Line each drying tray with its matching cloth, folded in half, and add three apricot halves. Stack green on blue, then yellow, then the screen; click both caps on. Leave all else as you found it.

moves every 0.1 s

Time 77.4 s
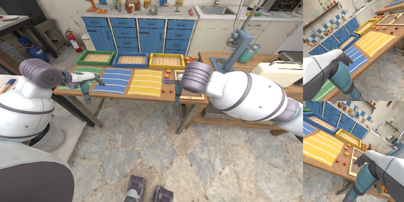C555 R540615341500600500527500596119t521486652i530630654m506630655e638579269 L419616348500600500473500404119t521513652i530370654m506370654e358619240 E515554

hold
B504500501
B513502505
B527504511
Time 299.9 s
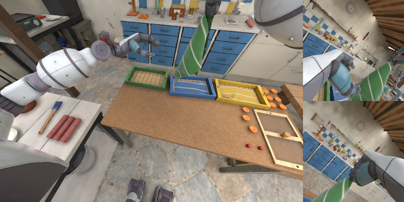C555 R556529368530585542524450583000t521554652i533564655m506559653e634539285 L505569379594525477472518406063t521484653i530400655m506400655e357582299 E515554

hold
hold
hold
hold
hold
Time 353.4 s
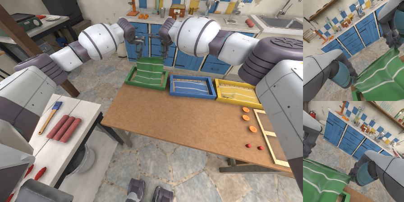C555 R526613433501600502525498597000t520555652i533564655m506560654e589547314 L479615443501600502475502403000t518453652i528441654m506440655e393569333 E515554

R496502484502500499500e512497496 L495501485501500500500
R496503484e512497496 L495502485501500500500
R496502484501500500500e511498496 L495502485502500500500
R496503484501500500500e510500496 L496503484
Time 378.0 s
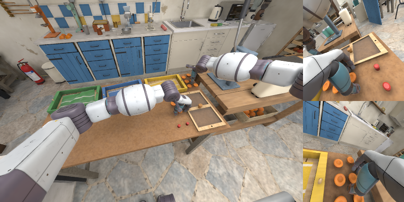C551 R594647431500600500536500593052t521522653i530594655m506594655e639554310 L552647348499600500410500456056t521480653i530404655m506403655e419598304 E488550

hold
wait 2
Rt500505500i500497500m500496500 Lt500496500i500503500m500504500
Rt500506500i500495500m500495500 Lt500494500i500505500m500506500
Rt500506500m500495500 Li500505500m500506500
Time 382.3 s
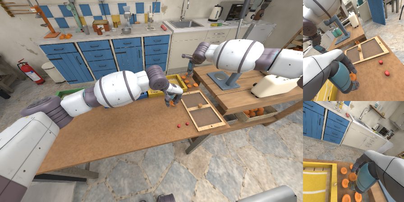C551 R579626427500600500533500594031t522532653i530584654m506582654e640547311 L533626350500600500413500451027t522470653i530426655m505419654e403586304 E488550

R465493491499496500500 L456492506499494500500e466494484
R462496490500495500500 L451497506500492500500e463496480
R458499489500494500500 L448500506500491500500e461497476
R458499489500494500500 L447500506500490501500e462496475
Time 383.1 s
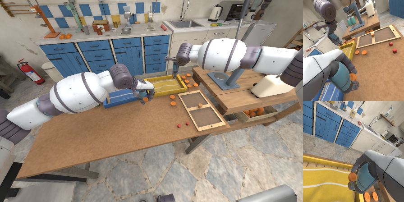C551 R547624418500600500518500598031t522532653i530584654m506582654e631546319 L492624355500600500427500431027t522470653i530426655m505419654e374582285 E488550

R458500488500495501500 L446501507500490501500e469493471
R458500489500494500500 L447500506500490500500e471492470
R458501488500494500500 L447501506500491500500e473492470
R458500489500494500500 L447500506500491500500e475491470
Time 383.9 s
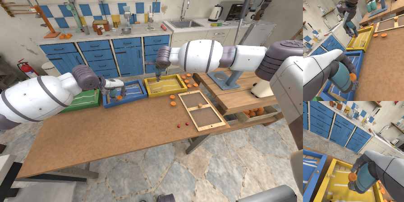C551 R513624409500600500502500600031t522532653i530584654m506582654e615547329 L449624361500600500449500414027t522470653i530426655m505419654e353576261 E488550

R458499488500495500500 L447500506500490500500e482489473
R457500488500494500500 L447500506500490500500
R457500489500494501500e474500512 L447500506500490500500
R458500489499494501500e472501512 L447501506500490500500
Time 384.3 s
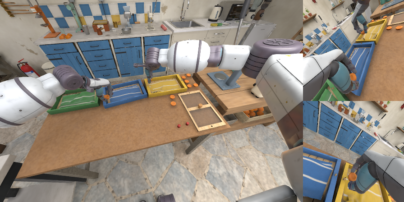C551 R496624405500600500495500600031t522532653i530584654m506582654e605548334 L427624363500600500461500408027t522470653i530426655m505419654e346572251 E488550

R458499489500494500500e472500511 L446500507500491501500
R458500488500494500500e471501511 L446499507500491501500
R458500488500494500500e471501510 L446500507500490500500
R458501489500494500500e471503509 L447501506500490500500
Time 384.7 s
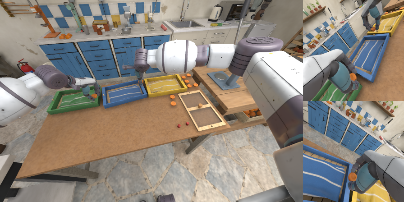C551 R479624400500600500486500599031t522532653i530584654m506582654e594548339 L406624366501600499474500404027t522470653i530426655m505419654e342569243 E488550

R458499489500494500500e470502508 L446500506501490501500
R458501488500495501500e469502508 L447501506500490501500
R458500488500495501500e469501507 L446500506500490501500
R458500489500494500500e469503506 L447500506500490500500
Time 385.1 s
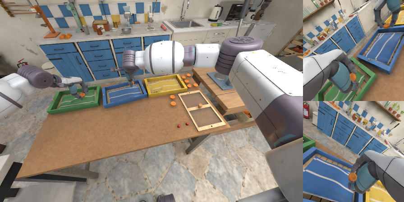C551 R462624396500600500479500598031t522532653i530584654m506582654e581549342 L384625369500600499487499401027t522470653i530426655m505419654e340566237 E488550

R458499489500494500500e468503505 L446499507501490500500
R459501489500494500500e467503505 L448501506500491500500
R462504489501495500500e468503504 L452504506500492501500
R466507491501496501500e472505502 L457507505500493501500
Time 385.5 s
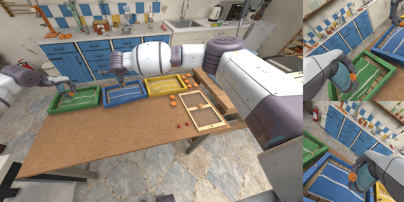C551 R446625392501600500472500596031t522532653i530584654m506582654e568550344 L364625371500600499499499400027t522470653i530426655m505419654e339564234 E488550

R472511492500497501500 L464511504501495501500
R477514494 L470514503501496501500
R479518494500498500500 L474518502500497501500
R480517495 L474517503500497500500
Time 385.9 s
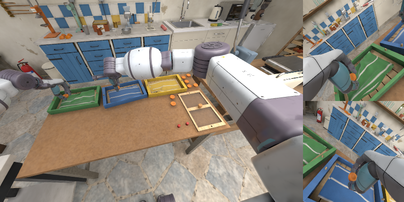C551 R436631389500600500469500595031t522532653i530584654m506582654e559554344 L352631373500600499504499400027t522470653i530426655m505419654e339566234 E488550

R483517495 L477517503500497500500
R486516496500499500500e486507499 L482516502
R492514498e491505499 L491515501
R497514499e495506499 L496514501
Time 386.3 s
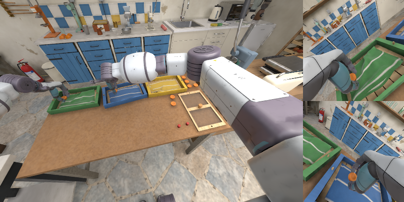C551 R432637388500600500468500595031t522532653i530584654m506582654e553557344 L346638374500600499507499400027t522470653i530426655m505419654e340568235 E488550

R500514499e498508499 L499514500
R500514500e499508499 L500513500
R500512500e499507499 L500512500
R500511500e499506499 L500510500
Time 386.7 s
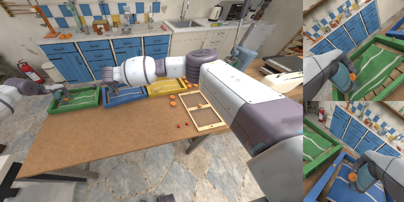C551 R432642388500600500468500595031t522532653i530584654m506582654e552560343 L345643374500600500507500400027t522470653i530426655m505419654e340570235 E488550

R500507500 L500508499
R500504500
L500501500
hold
hold
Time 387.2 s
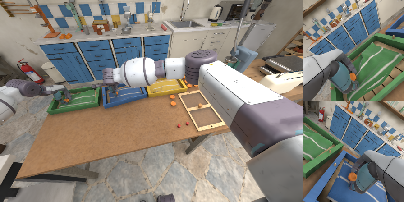C551 R432644388500600500468500595031t522532653i530584654m506582654e552561343 L345644374500600500507500400027t522470653i530426655m505419654e340570235 E488550

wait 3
Rt500501500i500498500 Lt500497500i500500499m501500500
Rt499500500i500499500m500499500 Lt500503500i500491500m500494500
Rt500499500i500501500m500501500 Lt500508500i500486500m500490500
Lt500510500i500481500m500487500
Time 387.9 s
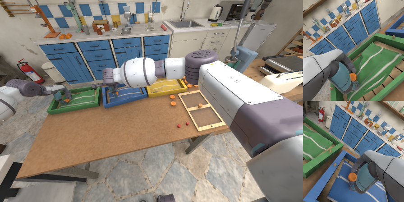C551 R432644388500600500468500595032t521531653i530585654m506582655e552561343 L345644374500600500507500400037t521473653i530417654m506413654e340570235 E488550

Rt500499500i500502500m500502500
Rt500499500i500502500m500502500
Rt500495500i500505500m500505500
Rt500492500i500508500m500509500
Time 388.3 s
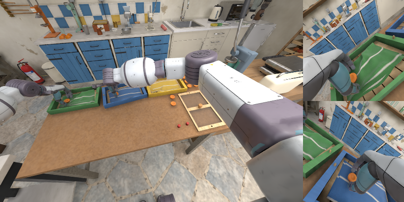C551 R432644388500600500468500595038t521529653i530588654m506586655e552561343 L345644374500600500507500400055t521480653i530404654m506404654e340570235 E488550

Rt500492500i500508500m500509500
Ri500504500
Rt500498500
hold
hold
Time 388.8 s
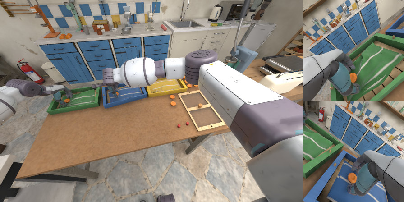C551 R432644388500600500468500595053t521521653i530595655m506595655e552561343 L345644374500600500507500400055t521480653i530404654m506404654e340570235 E488550

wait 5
R500499500 L500499500
R500497500 L500497500
R500491500 L500491500
R500486500 L500486500
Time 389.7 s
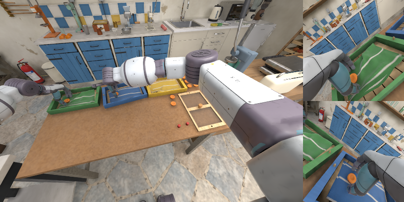C551 R432642388500600500468500595053t521521653i530595655m506595655e552561343 L346642374500600500507500400056t521480653i530404654m506404654e340570235 E488550

R501482500 L501482500
R502481500 L503481499
R508481501e509486502 L510480500500501500500
R515481503 L518480500500502500500
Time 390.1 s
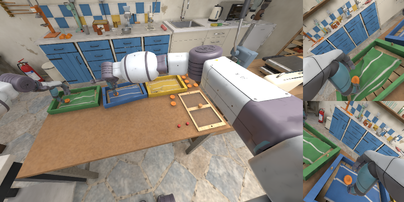C551 R434634388500600500468500595053t521521653i530595655m506595655e555557344 L348635373500600500506500400056t521480653i530404654m506404654e339568234 E488550

R522481504500501500500 L526480500500503500500
R527482505 L531481499500503500500e498492500
R530485505500502500500 L536484499500505499500
R533488506500502500500e530490499 L540487499500506499500
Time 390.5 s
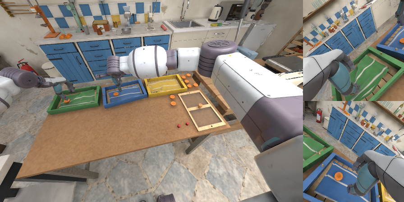C551 R444627390500600500470500595053t521521653i530595655m506595655e564553344 L361627373500600500500500400056t521480653i530404654m506404654e339565234 E488550

R537493507500503500500e532491498 L545493498499508500500
R542496508500503500500e537494496 L550497498500510500500
R546501508499503500500e539498494 L554500498500511500500
R547501509499503500500e540499492 L555500499500511499500
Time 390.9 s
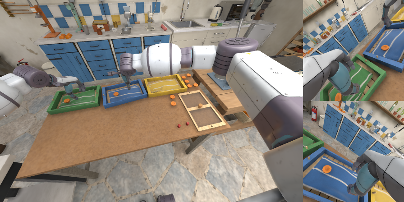C551 R461626393500600500473500596053t521521653i530595655m506595655e579550342 L381626372499600500487500401056t521480653i530404654m506404654e340566237 E488550

R546501509499504500500e538498491 L556500499500511499500
R546502508500504499500e538499490 L555501498499511499500
R546501508500504499500e538497489 L555501498499511500500
R546501508500503500500e537497488 L555501498500511500500
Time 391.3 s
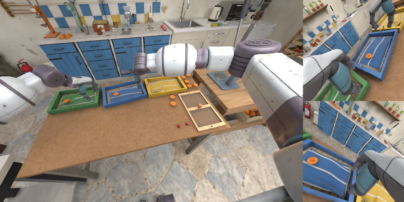C551 R480627396500600500478500598053t521521653i530595655m506595655e594550338 L403627371500600500472500404056t521480653i530404654m506404654e343569244 E488550

R546500509500503500500e536496487 L555500498500511499500
R547501508500504500500e535498486 L555500498500511499500
R547501508499504500500e534498485 L554500498500511500500
R546501509499504500500e534497484 L554501498500511500500
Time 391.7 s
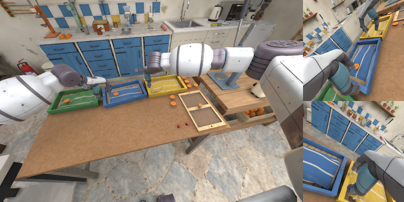C551 R498627399499600500483500599053t521521653i530595655m506595655e608549333 L425627370499600500458500409056t521480653i530404654m506404654e347572252 E488550

R546501509500503500500e531497484 L555500498500511499500
R546501508500503499500e531498483 L555501498500511499500
R547500508500504499500e530498482 L555501498500511500500
R546500509500504500500e528498482 L555501498500511500500
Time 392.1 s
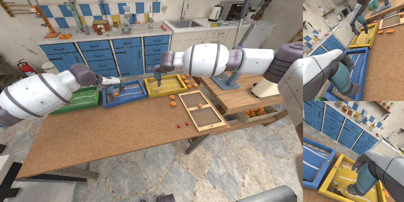C551 R517627402500600500488500599053t521521653i530595655m506595655e621548326 L447627369500600500444500417056t521480653i530404654m506404654e353576262 E488550

R546501509500504500500e528498481 L555500498500511500500
R547502508500503500500e528498480 L555501498500511499500
R546501508500503500500e525498481 L555500499500511499500
R547501508500504500500e525498480 L555501498500511500500
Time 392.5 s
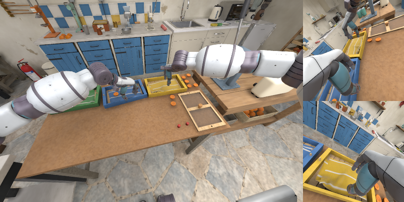C551 R535628406500600500493500600053t521521653i530595655m506595655e632547318 L469627368500600500432500426056t521480653i530404654m506404654e362579274 E488550

R546500508500504500500e522499481 L555500498500511500500
R547501508500504500500e521499481 L555501498500511500500
R546501509500503500500e520499481 L555500499500511499500
R546501508500503500500e520497481 L555501498500511499500
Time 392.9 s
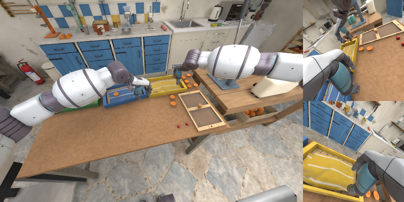C551 R554628409500600500497500600053t521521653i530595655m506595655e640547310 L491628367500600500422500438056t521480653i530404654m506404654e375582286 E488550

R546501508500503500500e518497482 L555500498500511500500
R546501508500504500500 L554501498500511500500
R547500509500504500500 L555499498501511500500
R546501508500504500500 L554501498500511499500
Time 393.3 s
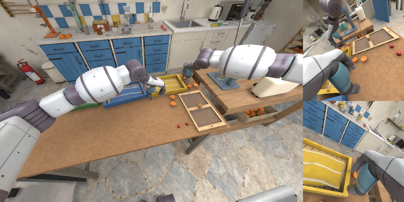C551 R573628412499600500503500600053t521521653i530595655m506595655e647546302 L513627366500600500413500450056t521480653i530404654m506404654e389583297 E488550

R544502508501503499500 L553502498500511499500e539501523
R542504507501503499500 L548504499500509500500
R535508506 L541507499501507500500
R529512505500502500500e506500492 L534512498501505500500
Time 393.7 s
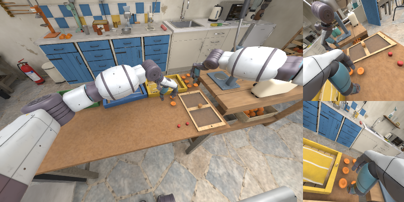C551 R588631415500600500506500600053t521521653i530595655m506595655e652546297 L531630365500600500408500461056t521480653i530404654m506404654e405584305 E488550

R523514504 L528515499
R521514504 L525515499500502499500
R518516503 L521516499
R515515503500501500500 L517516499
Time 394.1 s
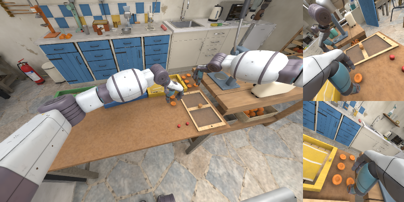C551 R596637416500600500507500600053t521521653i530595655m506595655e653547295 L541636365500600500407500464056t521480653i530404654m506404654e414588307 E488550

R509515502 L511515499501501500500
R504515500 L505514500
R501514500 L501514500
R500513500 L500514500
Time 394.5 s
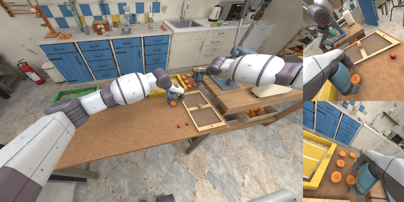C551 R598642416500600500508500600053t521521653i530595655m506595655e653549296 L543642365500600501407500464056t521480653i530404654m506404654e417591307 E488550

R500513500 L500513500
R500511500 L500511500e500502499
R500507500 L500507500
R499504500 L500504500
